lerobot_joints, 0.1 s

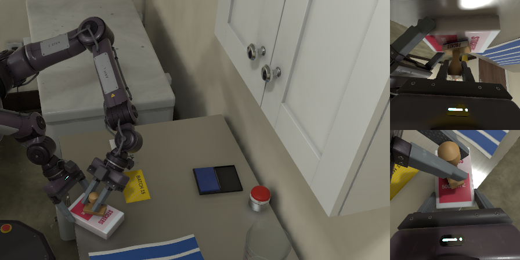R joints 136 -8 -125 113 -54 -5 27, 481 35 23, 62 -1 -79, -1 -100 0, 89. L joints -57 146 45 94 -10 49 79, 526 23 80, -13 -73 -67, 98 -18 1, 30. Torso joints 642. Camera 1123 -715 1217, -29 69 -67, 88 46 9
{"right_j1.pos": 136.4, "right_j2.pos": -8.2, "right_j3.pos": -124.8, "right_j4.pos": 113.0, "right_j5.pos": -54.2, "right_j6.pos": -5.3, "right_j7.pos": 27.4, "right_grip.pos": 81, "left_j1.pos": -57.4, "left_j2.pos": 146.2, "left_j3.pos": 45.4, "left_j4.pos": 93.6, "left_j5.pos": -9.7, "left_j6.pos": 49.3, "left_j7.pos": 79.1, "left_grip.pos": 28, "t1.pos": 641.9}

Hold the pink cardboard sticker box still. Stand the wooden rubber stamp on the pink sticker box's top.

{"right_j1.pos": 136.4, "right_j2.pos": -8.2, "right_j3.pos": -124.7, "right_j4.pos": 113.0, "right_j5.pos": -54.2, "right_j6.pos": -5.3, "right_j7.pos": 27.4, "right_grip.pos": 77, "left_j1.pos": -57.5, "left_j2.pos": 146.2, "left_j3.pos": 45.3, "left_j4.pos": 93.7, "left_j5.pos": -9.7, "left_j6.pos": 49.1, "left_j7.pos": 79.0, "left_grip.pos": 60, "t1.pos": 641.8}
